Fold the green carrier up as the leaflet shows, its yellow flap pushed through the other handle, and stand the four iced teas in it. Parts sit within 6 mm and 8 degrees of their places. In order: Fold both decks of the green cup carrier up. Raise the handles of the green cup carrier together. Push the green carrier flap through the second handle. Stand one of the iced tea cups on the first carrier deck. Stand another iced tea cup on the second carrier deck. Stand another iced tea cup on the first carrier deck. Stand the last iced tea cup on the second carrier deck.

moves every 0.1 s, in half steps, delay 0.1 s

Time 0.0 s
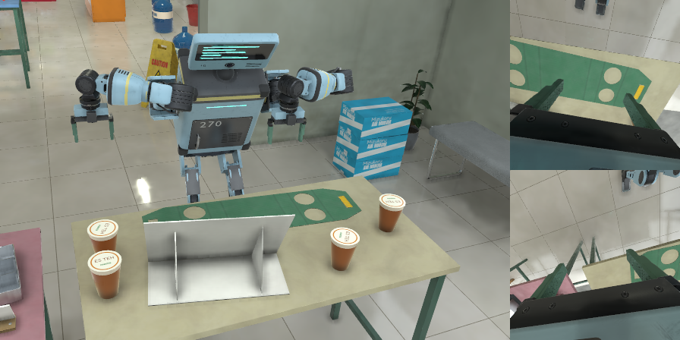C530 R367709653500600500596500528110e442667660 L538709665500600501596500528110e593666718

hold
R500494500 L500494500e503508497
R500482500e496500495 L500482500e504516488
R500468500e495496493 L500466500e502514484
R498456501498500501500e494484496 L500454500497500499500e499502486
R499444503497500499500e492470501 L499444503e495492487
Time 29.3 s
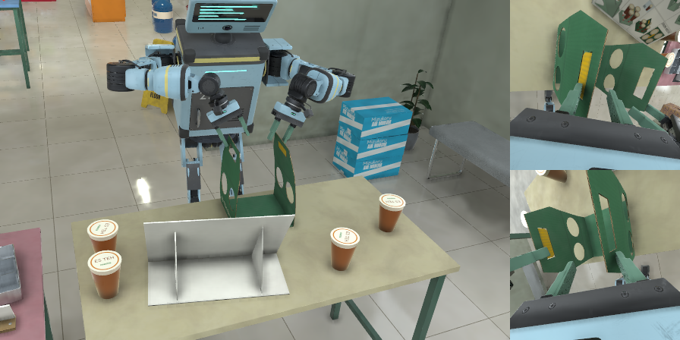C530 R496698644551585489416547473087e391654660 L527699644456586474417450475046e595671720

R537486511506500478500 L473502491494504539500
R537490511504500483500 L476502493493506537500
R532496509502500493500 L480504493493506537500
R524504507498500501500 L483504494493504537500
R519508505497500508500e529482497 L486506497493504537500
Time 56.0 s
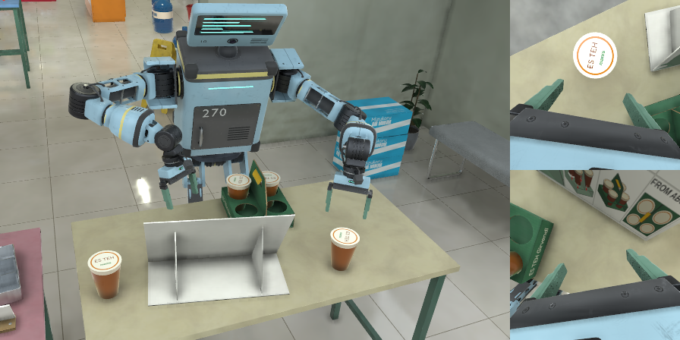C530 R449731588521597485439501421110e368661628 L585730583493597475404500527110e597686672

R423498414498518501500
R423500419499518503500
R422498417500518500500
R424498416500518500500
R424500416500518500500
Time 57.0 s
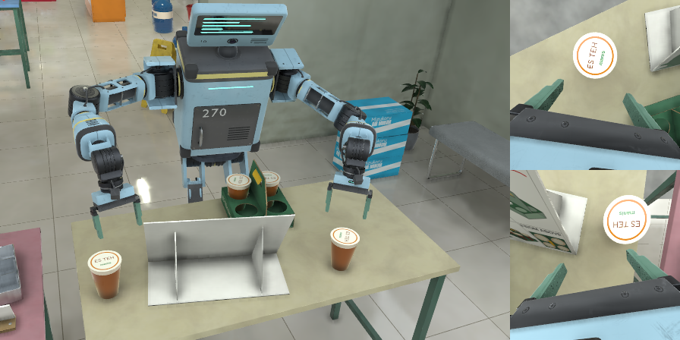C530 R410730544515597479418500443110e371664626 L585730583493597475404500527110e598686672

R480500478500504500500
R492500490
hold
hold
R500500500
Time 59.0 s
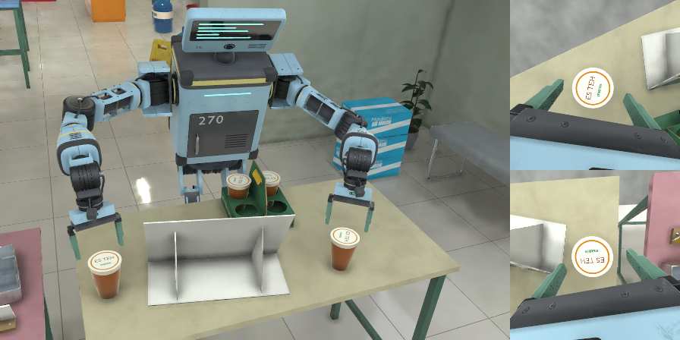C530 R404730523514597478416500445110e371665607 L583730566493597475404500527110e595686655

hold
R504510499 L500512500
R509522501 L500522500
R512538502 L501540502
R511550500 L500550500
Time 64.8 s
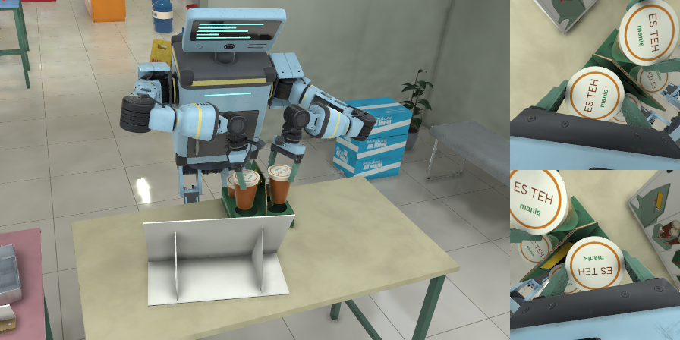C530 R505726617525597495480500402089e420658594 L533722625481597482430500572090e607690672

R503546501
R503548501
R503544501
R503540503
R503534503e513516501
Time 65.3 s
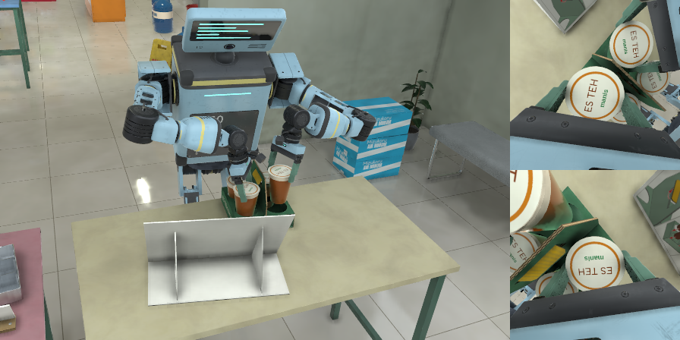C530 R505738617525597495480500402089e421665594 L533722625481597482430500572090e607690672

R503526501
R502516499
R501512502500500500510
hold
hold
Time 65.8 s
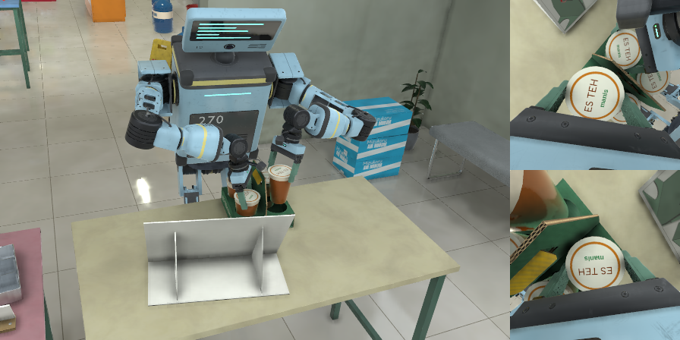C530 R506745617525597495480501402099e423668594 L533722625482597482430500572090e607690672

hold
L500500500
L501506502
R500498500 L499516503
R500484500 L498532501
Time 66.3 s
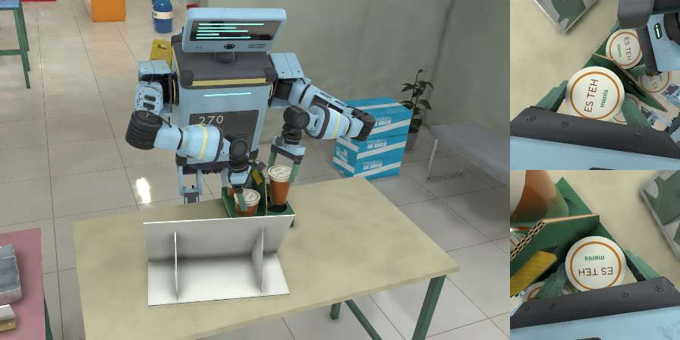C530 R506745617525597495480500402099e423668594 L533724625481597482430500572090e607691673

R497466499500500500511 L498544501
R488438498 L498546501
R476414494 L496546501
R454410488e442440506 L496544500
R432418482e420444510 L497542499
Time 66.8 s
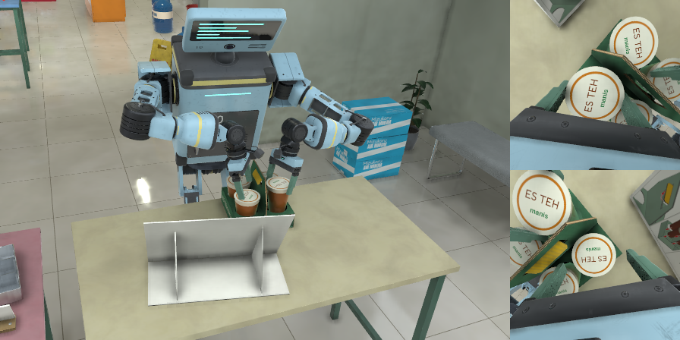C530 R503730616526597495480500402110e419661594 L532736625481597482430500572090e607696675

R423426479 L498536501
R421432480 L498528501
R432442482 L500514500
R447456485 L500512500500500500510
R464470491 L500506500500500500509
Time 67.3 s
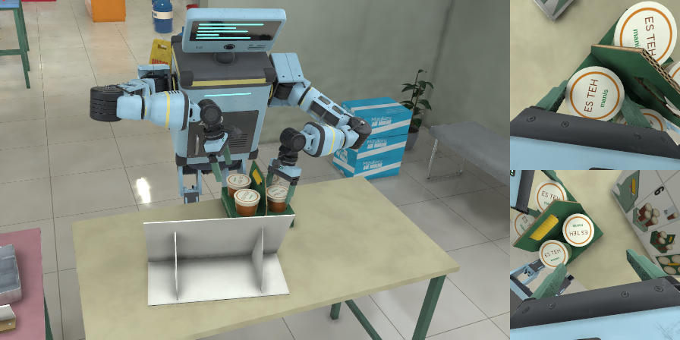C530 R483711611526596495480500402110e393650599 L532744625481597482430500572094e606701677

R478482494
R490492496
R497498499 L501498502
L501484502
L503466501500500500511
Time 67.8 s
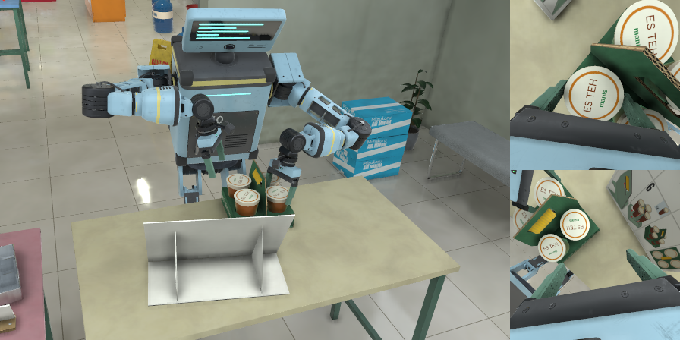C530 R480708610525597495480501402110e389649600 L532743625481597482430500572099e606700677

L510438503e510464494
L524416506
L546412512
L566418519
L575426522
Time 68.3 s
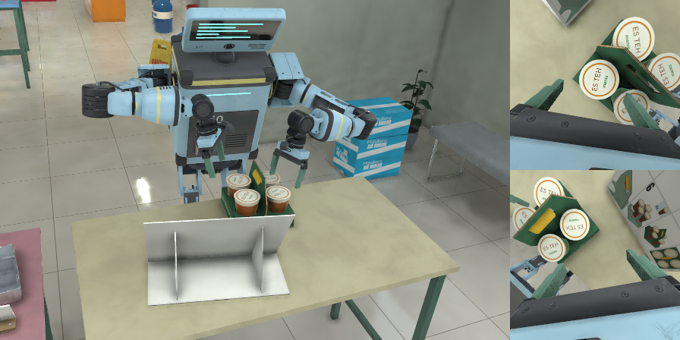C530 R480708610525597495480501402110e390649600 L541723627481597482430500572110e612688681

L575434522
L566444519
L553454515
L534470510
L519482505
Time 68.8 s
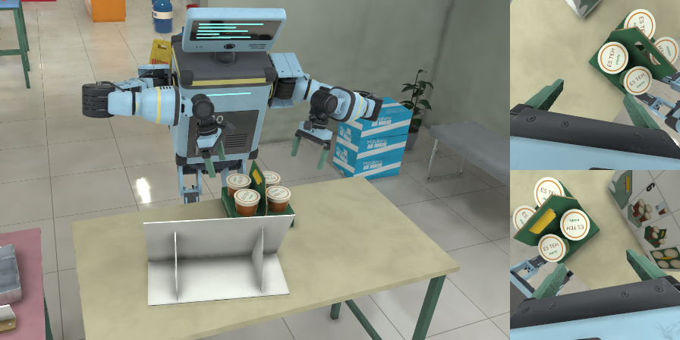C530 R480708610525597495480501402110e390649600 L556710632481597482430500572110e618680694

L510492503
L504498500
hold
hold
hold
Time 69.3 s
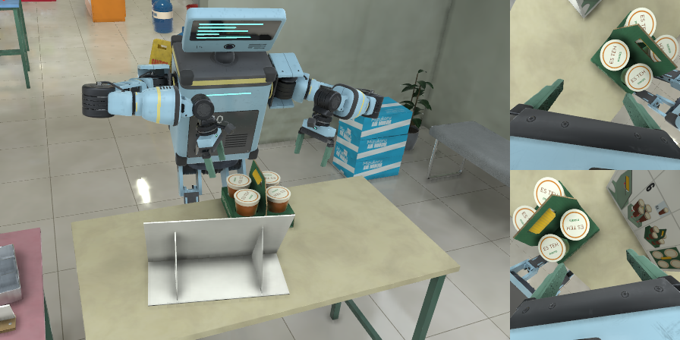C530 R480708610525597495480501402110e390649600 L558708633481597482431500572110e618679696

hold
hold
hold
hold
hold
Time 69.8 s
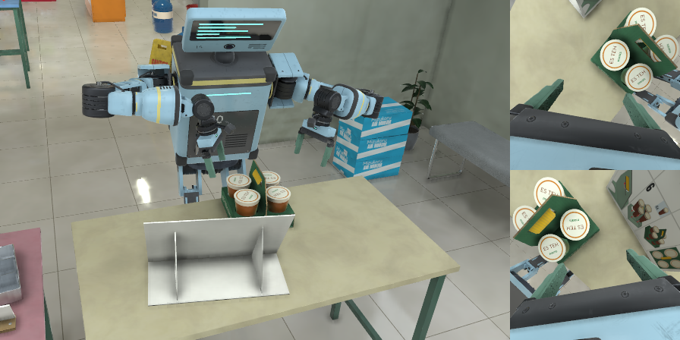C530 R480708610525597495480501402110e390649600 L558708633481597482431500572110e618679696

done
